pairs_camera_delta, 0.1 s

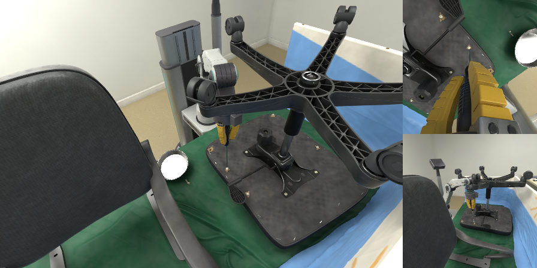R 90 16 721, 10 75 66, -99 12 2, 16. Camera 1549, -9 -67 -74

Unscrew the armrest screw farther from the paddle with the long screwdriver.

position x=+0 y=+0 z=+0 rotation rx=+2.7 ry=+20.3 rz=+17.8 grip=-12
